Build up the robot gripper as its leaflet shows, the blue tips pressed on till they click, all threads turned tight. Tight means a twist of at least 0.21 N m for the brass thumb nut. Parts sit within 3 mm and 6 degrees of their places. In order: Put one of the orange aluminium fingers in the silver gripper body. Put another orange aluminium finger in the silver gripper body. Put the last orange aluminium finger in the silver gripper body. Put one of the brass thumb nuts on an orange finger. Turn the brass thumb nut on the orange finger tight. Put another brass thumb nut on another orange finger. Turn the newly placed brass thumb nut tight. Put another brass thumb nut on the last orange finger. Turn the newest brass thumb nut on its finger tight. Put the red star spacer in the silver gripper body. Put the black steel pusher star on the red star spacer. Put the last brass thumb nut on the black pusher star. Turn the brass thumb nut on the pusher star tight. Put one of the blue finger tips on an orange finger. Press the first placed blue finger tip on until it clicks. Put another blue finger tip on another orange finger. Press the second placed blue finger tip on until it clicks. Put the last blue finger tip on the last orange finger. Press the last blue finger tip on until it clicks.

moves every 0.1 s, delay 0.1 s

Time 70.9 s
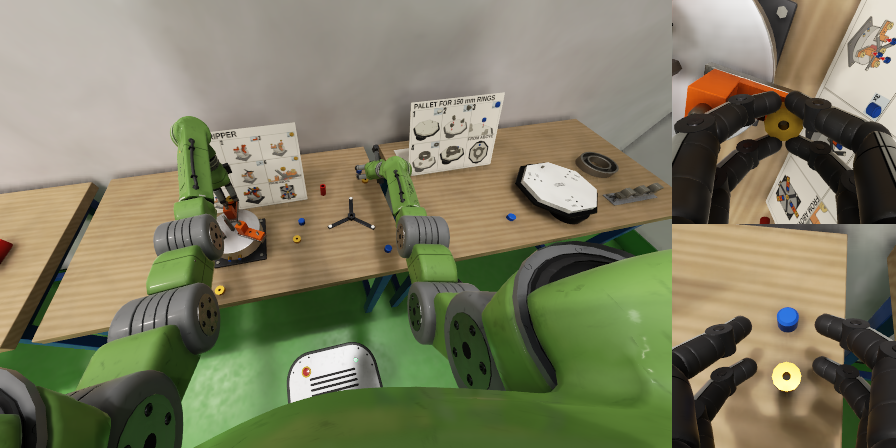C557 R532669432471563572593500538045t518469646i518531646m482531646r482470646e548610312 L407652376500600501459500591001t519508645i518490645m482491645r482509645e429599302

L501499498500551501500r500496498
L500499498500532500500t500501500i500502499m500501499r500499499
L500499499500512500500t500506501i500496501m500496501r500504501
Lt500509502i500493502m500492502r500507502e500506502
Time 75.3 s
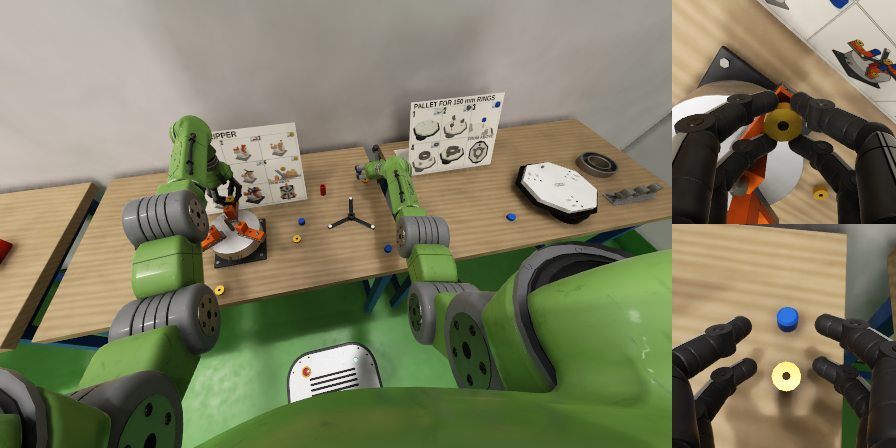C557 R532669432471563572593500538045t518469646i518531646m482531646r482470646e548610312 L407652376500600500566500575007t518511646i518488647m482487647r482512646e429581302

L500499498500523500500t501500500
L500499498500543500500r500499500
L500499498501553500500
L500500498501554500500m500502500
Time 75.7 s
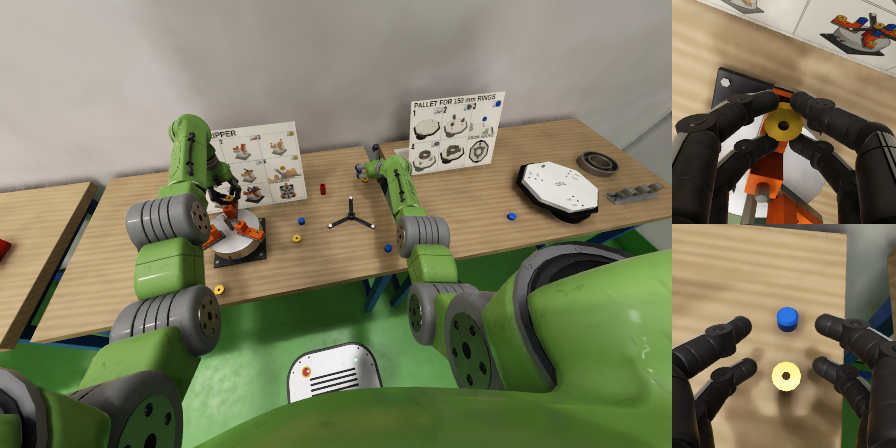C557 R532668432471563572593500538045t518469646i518531646m482531646r482470646e548610311 L406651376500600500591500541007t519511646i518488647m482489646r482512647e429583302

L500499498500555500500
L500499499500555500500t499500500
L501500499500555500500
L501499499500555500500m500499500
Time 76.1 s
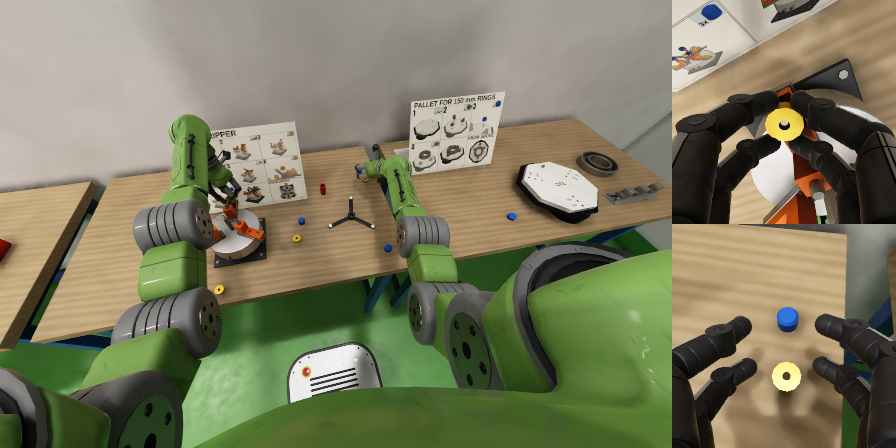C557 R532668432471563572593500538045t518469646i518531646m482531646r482470646e548610312 L406652376500600500596500471007t519512646i518488647m482490646r482512647e429587302

L501499499500555500500
L500500498501555500500m500499500
L501500498501555500500r500499500
L501499498500555500500m500498501
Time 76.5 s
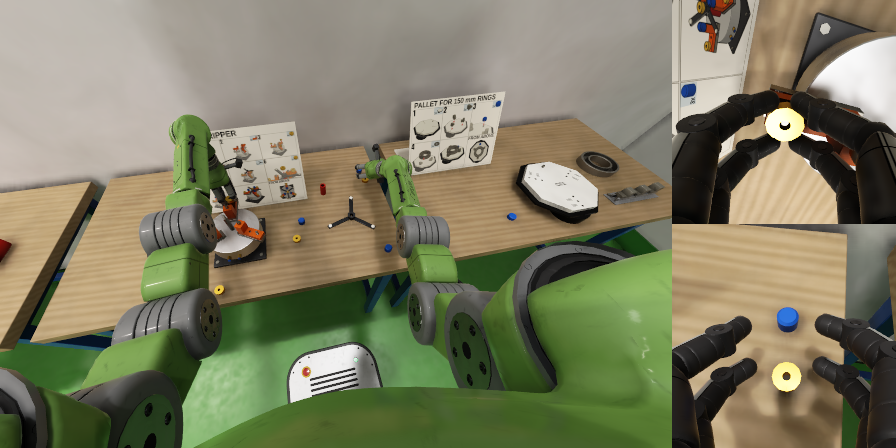C557 R532668432471563572593500538045t518469646i518531646m482531646r482470646e548610311 L406652376500600500544500410007t518512646i518488647m482490646r482512647e429591301

L500499498500554500500
L500500498500555500500t500499500
L500500498500555500500m500499500
L500499498500555500500r500498499
